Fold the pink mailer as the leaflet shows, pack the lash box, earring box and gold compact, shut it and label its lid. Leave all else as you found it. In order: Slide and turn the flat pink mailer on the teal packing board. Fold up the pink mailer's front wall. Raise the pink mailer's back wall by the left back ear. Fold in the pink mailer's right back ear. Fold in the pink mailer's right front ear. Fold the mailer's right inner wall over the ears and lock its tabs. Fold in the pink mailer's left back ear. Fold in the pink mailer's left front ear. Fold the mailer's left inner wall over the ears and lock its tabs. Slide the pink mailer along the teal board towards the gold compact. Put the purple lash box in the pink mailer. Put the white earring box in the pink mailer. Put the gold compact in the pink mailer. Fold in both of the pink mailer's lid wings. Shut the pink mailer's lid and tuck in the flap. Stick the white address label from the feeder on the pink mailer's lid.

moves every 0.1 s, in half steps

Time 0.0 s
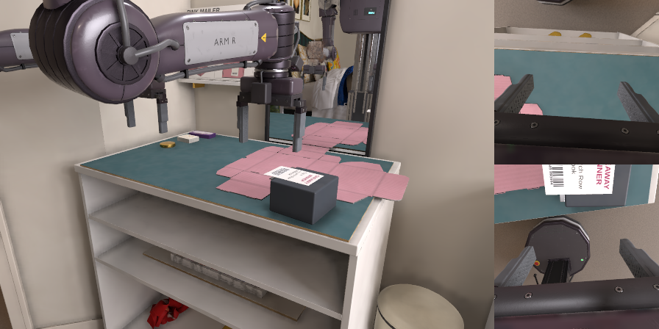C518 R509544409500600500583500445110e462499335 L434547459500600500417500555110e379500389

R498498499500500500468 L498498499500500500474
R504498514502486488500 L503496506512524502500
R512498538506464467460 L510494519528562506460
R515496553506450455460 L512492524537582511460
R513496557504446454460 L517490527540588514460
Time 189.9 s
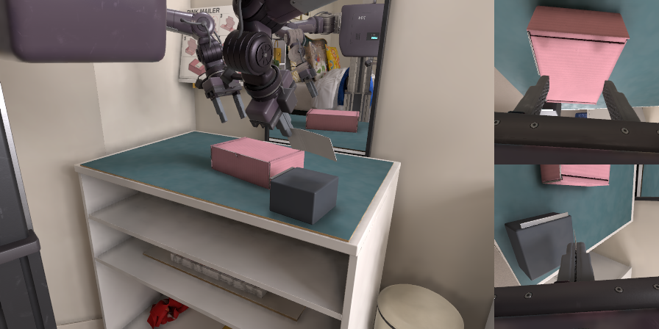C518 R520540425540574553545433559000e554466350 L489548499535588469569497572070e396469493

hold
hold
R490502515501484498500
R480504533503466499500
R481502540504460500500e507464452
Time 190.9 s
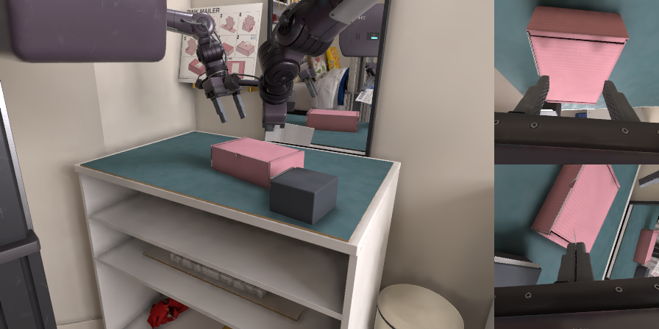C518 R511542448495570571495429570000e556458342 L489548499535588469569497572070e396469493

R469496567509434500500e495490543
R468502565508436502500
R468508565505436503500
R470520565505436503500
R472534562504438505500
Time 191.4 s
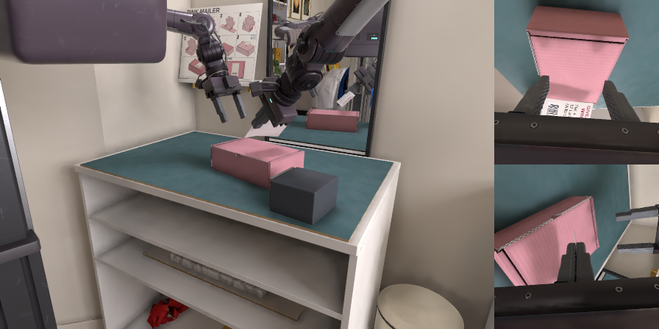C518 R503546467452566558458425551000e552458360 L489548499535588469569497572070e396469493

R479526539504460505500
R492508511504486502500
R498498495
hold
hold
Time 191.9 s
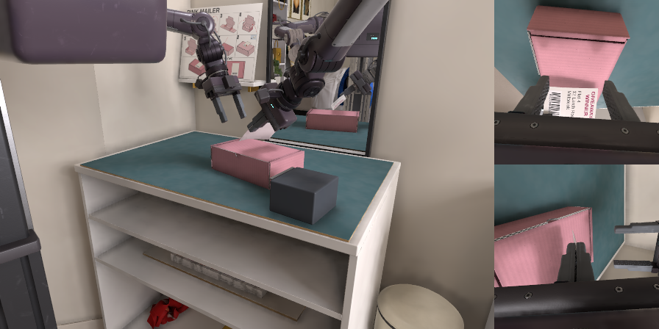C518 R501548470444564553454423544000e549461368 L489548498535588469569497572070e396469493

hold
R502500501
hold
hold
hold
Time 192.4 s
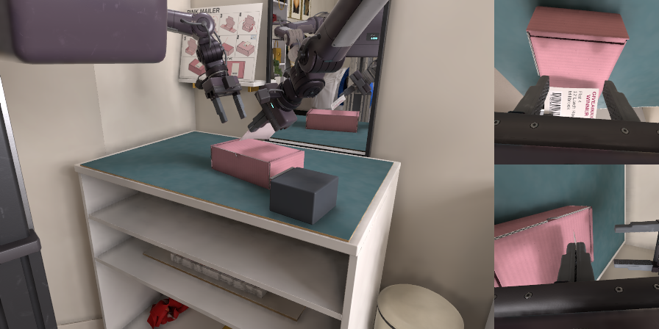C518 R501548471445564553454423544000e549462368 L489548499535588469569498572070e396469493

hold
hold
R498528499 L531522467
R497554496 L564546434
R504552488e490526515 L573564426
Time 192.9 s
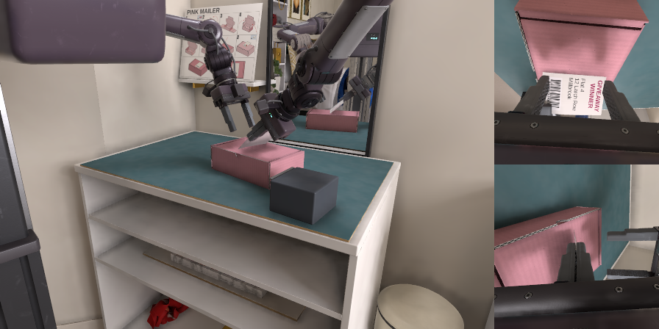C518 R501556470444564553454423544000e548466370 L498555490535588469569498572070e402473493

R513536484500500500500e494514506 L561564437
R512530486e495518504 L531540462
R507528488e495524504 L507514486
R502516492 L498510499
L498518499
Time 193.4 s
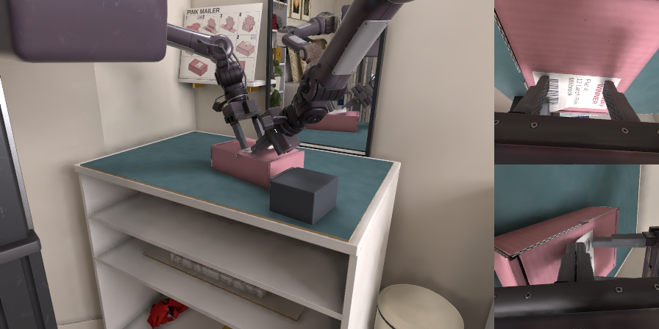C518 R503563468444564553454423544000e547469370 L504564484535588469569498572070e409478491

L499512497
hold
hold
R501498498500500500510
R501498498500500500509
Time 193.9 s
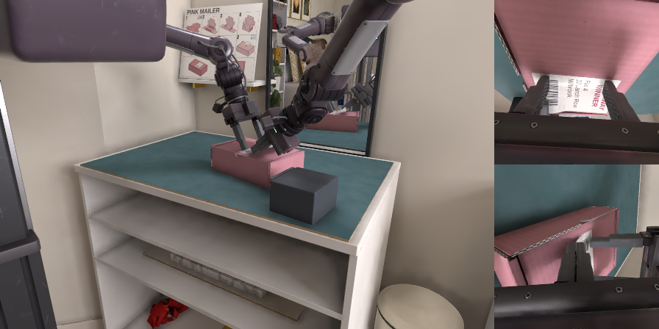C518 R503563468445564553453423544000e547469370 L504565484536588469569497573069e410479491

hold
hold
hold
hold
R507496490
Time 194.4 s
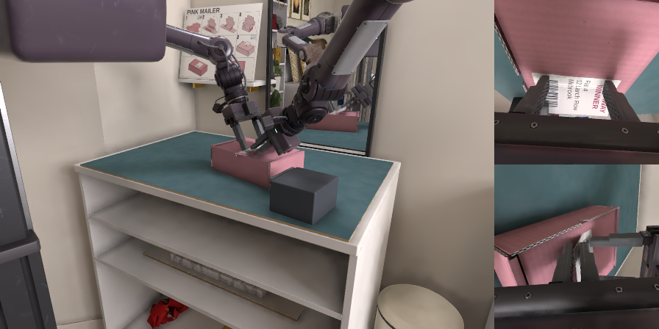C518 R503563468445564553454423544008e547469370 L504565484536588470569497573070e410479491

R517494480
R526492473
R528492469
R536480462500500500505 L499496497
R547456450 L499482497
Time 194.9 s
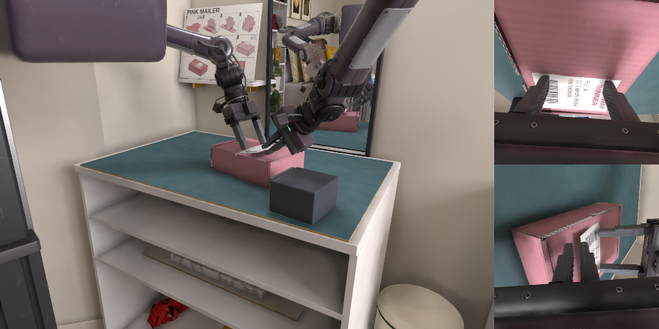C518 R512559459445564553454423544008e551466363 L504564484535588469569497572070e410479491

R557442440500500500534e525470427 L505474491500500500460
R562446431e520474420 L511480483500500500460
R564454425500498500540e513474425 L514490482500500500460
R566460426500498500540e509480428 L512498486
R551474443499500502531e504492446 L508502489
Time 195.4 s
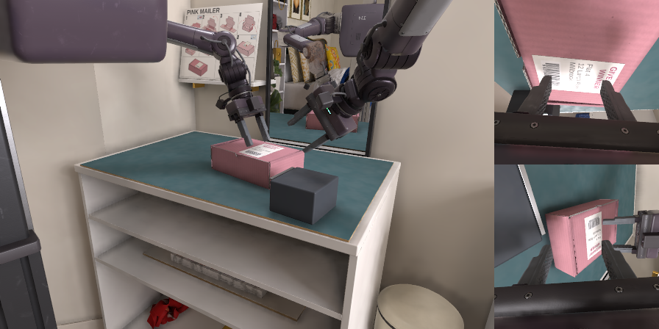C518 R530546440445564553453423544071e556458340 L507561480535588469569498572056e411478491

R523488474e502500479 L507500490500500500462
Re501504503 L506510494
L502524496
L498524499
L496512498
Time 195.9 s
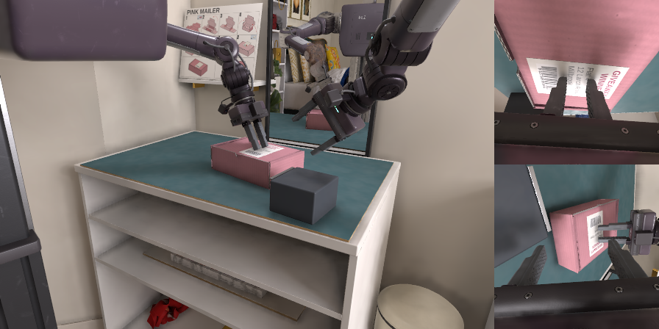C518 R531546439444564553454423544080e556457337 L509565479536588469569497572025e413479490

L496498498
L496482498
L503474495500500500540
L509480487500500500540
R496496498 L514492482500500500540
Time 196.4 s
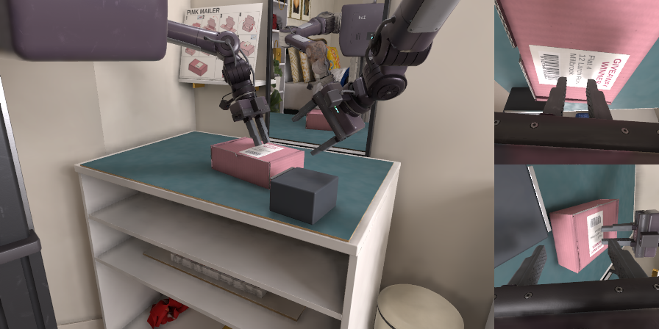C518 R531546439444564553454423545080e556458337 L510561478535588469569498572026e414478491

L512498486500500500540
L508500489500500500538
L507500490
L505508491
L500522496
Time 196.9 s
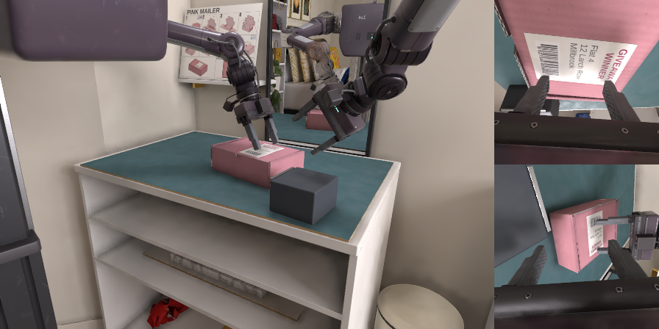C518 R531545439444564553454423545080e556457337 L513563475535588469569498572070e416479490

L499524497
L498512499
L496492498
L498468499
L485450515500500500504
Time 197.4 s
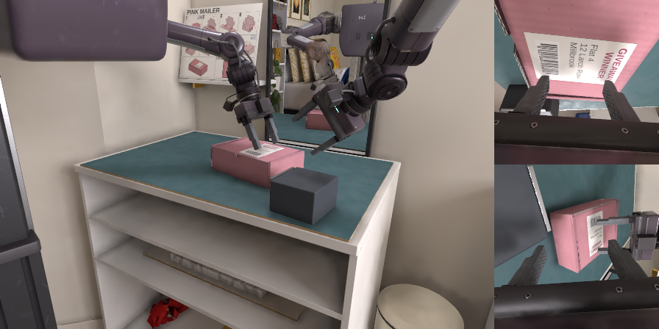C518 R531546439444564553454423545080e556457337 L513560476535588469569497572070e416479490

L455448542
L434450565500500500507
L427454570
L429454569500500500503e452466509
L432454568e458464507
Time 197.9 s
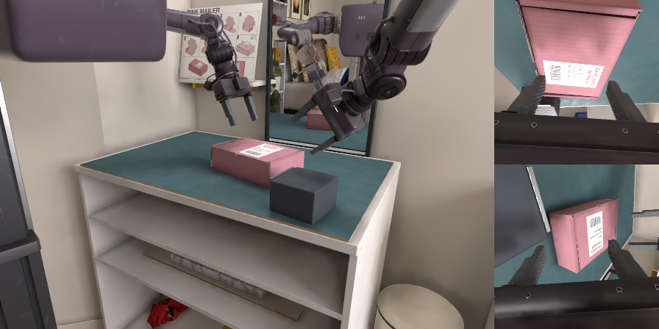C518 R531545439444564553454423545080e556458337 L495547494536588470569497573080e402471493

L450466551
L477484522
L495496502
L500498496500500500500
hold
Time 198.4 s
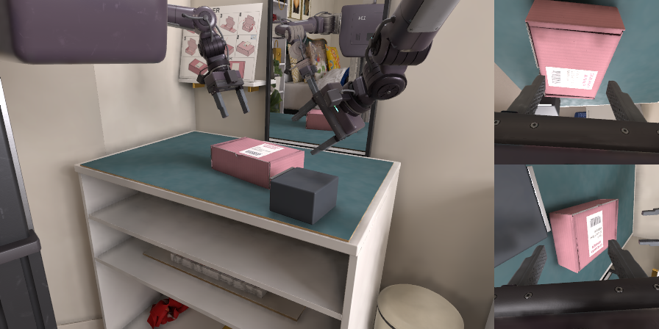C518 R531545439444564553454423545080e556458336 L490544499536588469569497573080e397468493

hold
L496500498
R497498496
hold
hold
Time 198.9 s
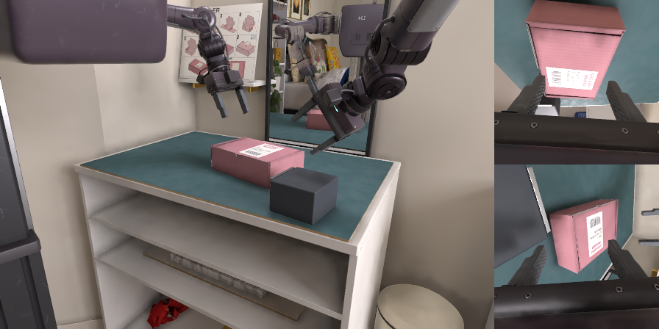C518 R531545439444564553454423545080e556458336 L490544499536588469569497573080e397468493

hold
hold
hold
hold
hold
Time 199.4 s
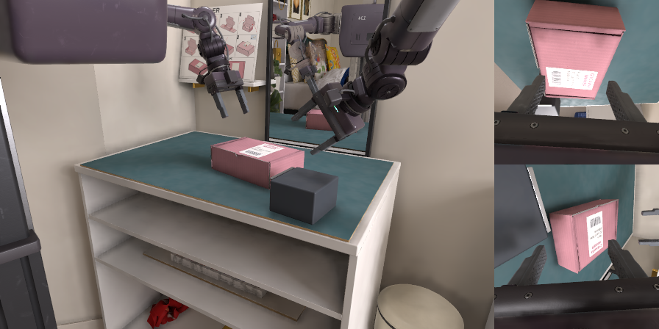C518 R531545439444564553454423545080e556458336 L490544499536588469569497573080e397468493

done
